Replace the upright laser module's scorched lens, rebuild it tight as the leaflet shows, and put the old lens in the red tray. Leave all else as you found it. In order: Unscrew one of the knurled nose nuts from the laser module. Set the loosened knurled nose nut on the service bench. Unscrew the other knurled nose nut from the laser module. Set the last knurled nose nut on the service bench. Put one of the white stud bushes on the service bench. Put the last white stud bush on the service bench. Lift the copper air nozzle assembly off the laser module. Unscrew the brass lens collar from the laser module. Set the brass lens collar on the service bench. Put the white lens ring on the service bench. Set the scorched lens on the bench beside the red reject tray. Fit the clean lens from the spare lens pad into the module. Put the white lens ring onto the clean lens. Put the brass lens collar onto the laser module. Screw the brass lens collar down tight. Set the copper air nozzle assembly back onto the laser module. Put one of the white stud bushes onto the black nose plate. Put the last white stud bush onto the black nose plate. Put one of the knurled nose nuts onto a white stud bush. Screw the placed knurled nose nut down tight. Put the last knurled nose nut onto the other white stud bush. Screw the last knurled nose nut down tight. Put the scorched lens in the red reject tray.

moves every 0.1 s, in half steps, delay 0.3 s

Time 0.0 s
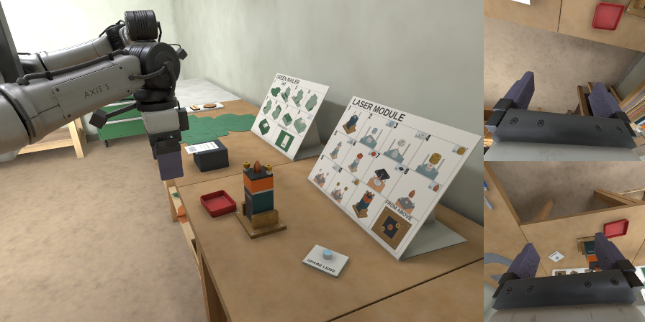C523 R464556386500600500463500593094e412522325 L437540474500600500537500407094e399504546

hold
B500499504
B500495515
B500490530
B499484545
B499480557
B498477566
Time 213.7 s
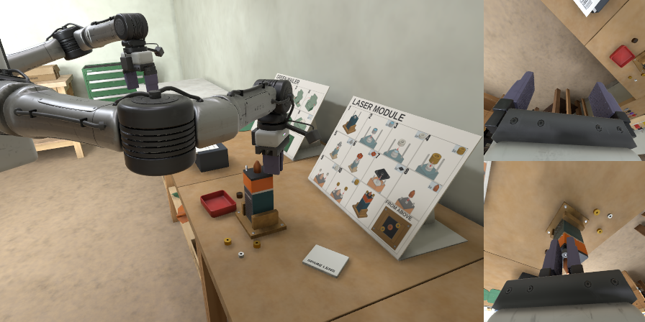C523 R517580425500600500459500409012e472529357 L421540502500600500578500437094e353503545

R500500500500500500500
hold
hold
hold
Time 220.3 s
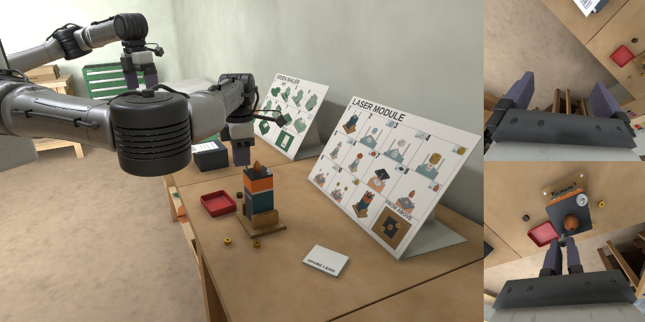C523 R498577431500600500518500402012e471528354 L421540502500600500578500437094e353503545

R500512500
R500512500
R500510500
R500508500502500500510
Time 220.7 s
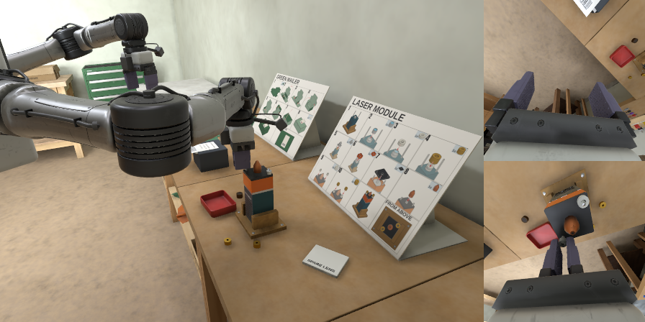C523 R498579431500600500518500402012e471529354 L421540502500600500578500437094e353503545

R500504500502500500509
hold
hold
hold
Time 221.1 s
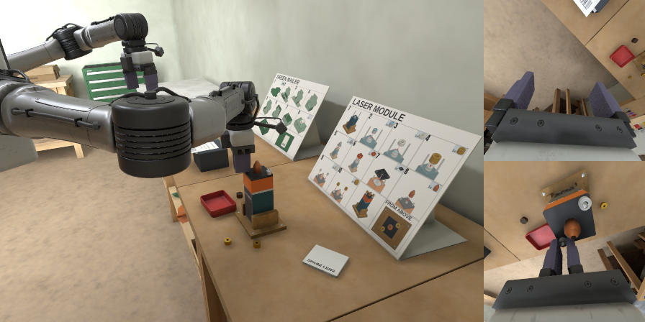C523 R498581431500600500518500402012e471529354 L421540502500600500578500437094e353503545

hold
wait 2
R500476500
R503454495500506500507
R508450478500526500500
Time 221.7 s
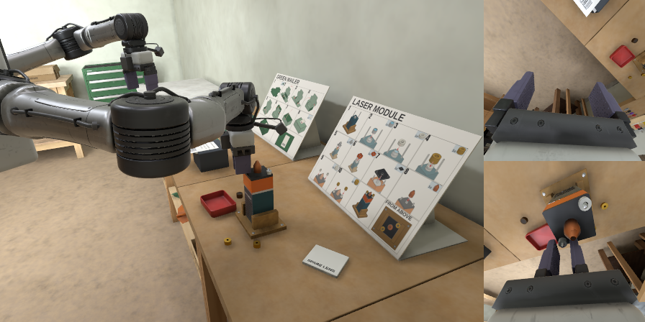C523 R498581431500600501518501402021e470529354 L421540502500600500578500437094e353503545

R514462460498548500500
R516484443498570502500
R521506434500582500500
R520528430500584500500
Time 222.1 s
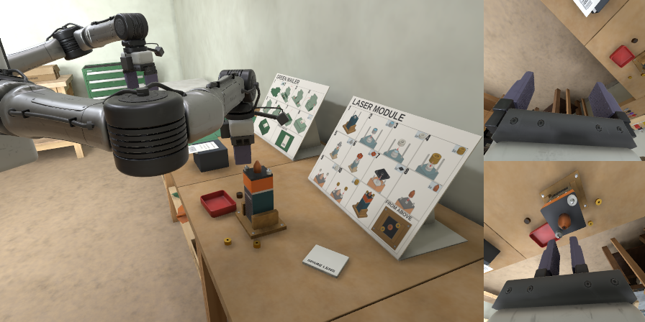C523 R499573428500600501506500400021e470527353 L421540502500600500578500437094e353503545

R516544433500582500500
R513560438500578500500
R513572444500574500500e482498473
R510586451500564500500
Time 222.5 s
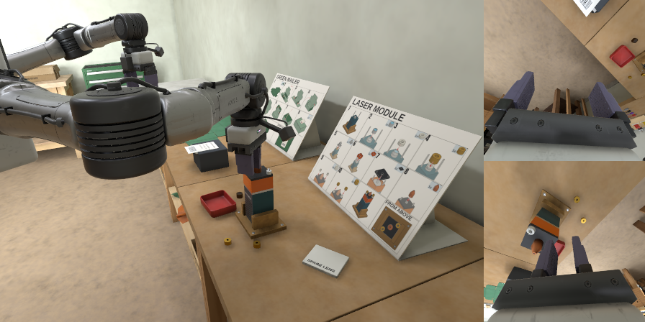C523 R503576415500600500450500413028e464524344 L421540501500600500578500437094e353503545

R508598459500554500500
R506606470500540500500
R504604481500526498500
R502584491500512498500
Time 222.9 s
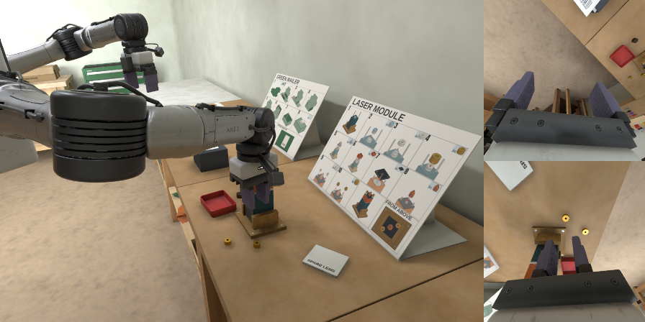C523 R505592404500600500414500449028e460523339 L421540501500600500578500437094e353504545

R499560496
R500530500500500500500
hold
hold
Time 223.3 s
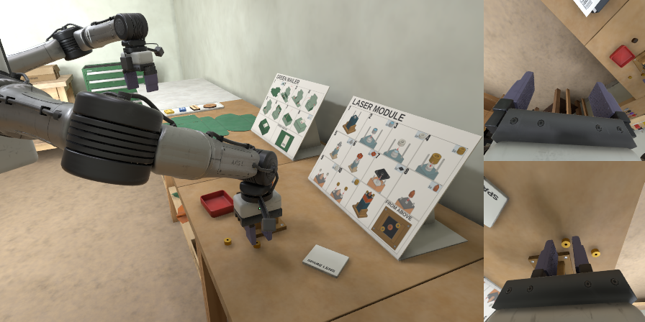C523 R506612400500600500407500464028e462526342 L421540502500600500578500437094e353504545

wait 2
R500508500
R500516500
R498520500
R498514502500500500481
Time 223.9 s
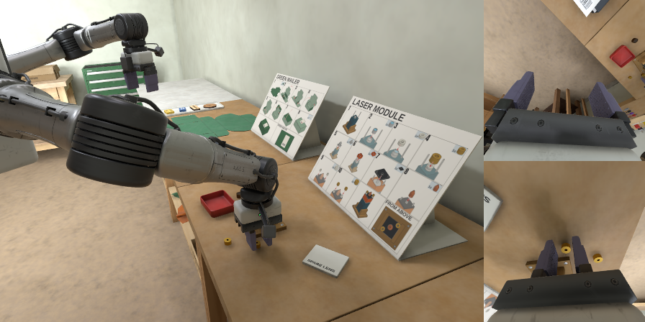C523 R506614400500600500407500464028e463527343 L421540502500600500578500437094e353504545

R500508500
hold
hold
R500500500
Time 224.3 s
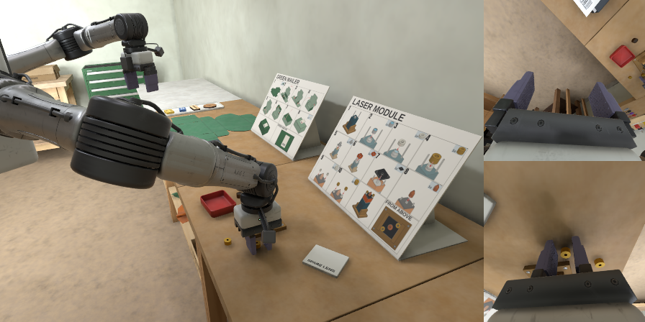C523 R506617400500600500407500464028e464528344 L421540502500600500578500437094e353504545

hold
hold
hold
R500478500
